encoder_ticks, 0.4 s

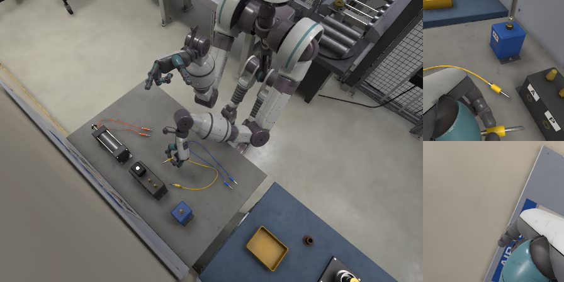R joints 56 -13 -12 135 -7 -83 97, 672 -10 1445, 67 73 10, 74 -67 -11, 85, tips 21 -14 152, 22 129 153, 8 55 93. L joints 51 8 -37 100 -3 -108 127, 762 18 933, 46 -36 -81, -15 -93 33, 1, tips 25 -41 133, 27 -69 135, 9 -56 79. Torso joints 515. Base. Camera 997 446 2110, -35 -26 -90, -67 74 5
2680,1904,1907,3582,1969,1105,3152,85,21,-14,152,22,129,153,8,55,93,2633,2141,1629,3185,2013,815,3493,1,25,-41,133,27,-69,135,9,-56,79,515,0,0,2048

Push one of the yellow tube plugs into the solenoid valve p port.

2680,1904,1907,3581,1969,1105,3152,85,21,-14,152,22,129,153,9,55,94,2630,2065,1658,3089,1955,816,3615,0,26,-50,129,28,-61,131,9,-56,79,515,0,0,2048
